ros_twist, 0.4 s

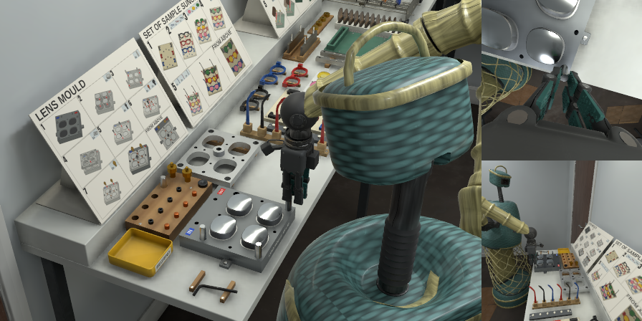R 659 -226 93, 0 0 -100, 61 -79 0, 15. Base. Camera -404 477 1115, 72 -37 -59, -47 -88 -1

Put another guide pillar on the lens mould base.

twist: {linear: {x: 0.001, y: -0.001, z: -0.030}, angular: {x: 0.00, y: 0.00, z: 0.00}}
gripper: {position: 0.000}
cmd_vel: {linear: {x: 0.000, y: 0.000}, angular: {z: 0.000}}
